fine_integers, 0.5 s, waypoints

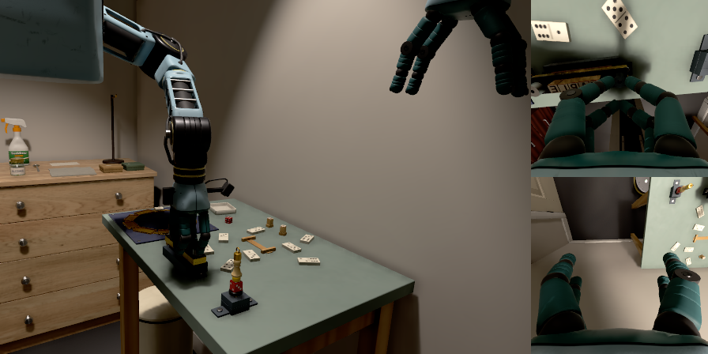R 462 -359 381, 0 0 -100, 0 100 0, 112, tips 19 -66 131, 19 66 131, -19 66 131, -19 -66 131. L 292 23 59, 0 0 -100, -11 -99 0, 12, tips 19 14 130, 19 -14 131, -19 -6 128, -19 6 128. Base. Camera 7 -599 343, 58 79 -20, 81 -58 6
46232,-35929,38140,-2,-31397,-11,11170,1858,-6588,13115,1857,6572,13120,-1857,6571,13121,-1857,-6572,13121,29158,2291,5853,31355,-1674,46,1213,1873,1439,13013,1857,-1395,13067,-1857,-594,12781,-1857,620,12771,0,0,0

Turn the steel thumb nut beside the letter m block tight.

46196,-35890,38148,-2,-31398,0,11170,1858,-6583,13117,1857,6567,13123,-1857,6567,13122,-1857,-6567,13123,29345,3054,5907,30363,-8008,25,0,1871,683,12710,1857,-43,12566,-1857,-146,12580,-1857,157,12559,-11,0,10
